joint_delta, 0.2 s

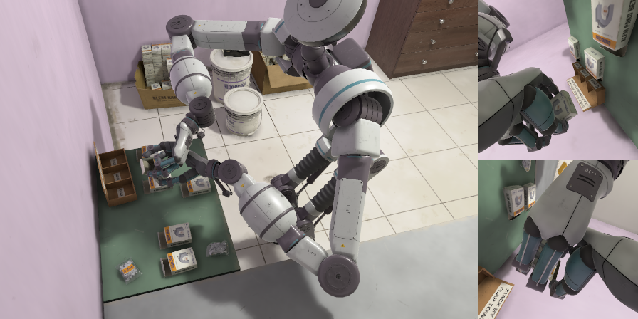R joints 108 40 -95 129 -3 -53 7, 704 62 1028, 96 -2 -27, 3 100 3, 41, tips 20 16 150, 22 99 150, 8 54 93. L joints 59 51 -52 134 1 -36 -30, 669 63 972, 99 0 -17, 1 100 0, 62, tips 21 -17 153, 30 -99 154, 6 -99 154. Torso joints 419. Base. Camera 728 979 2036, -23 -63 -74, -95 31 3

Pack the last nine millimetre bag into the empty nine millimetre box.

R500500500503500497499502t501499500i500502501m500500500 L500500500500500500500485t500487499i500509499m500505499 B500500500
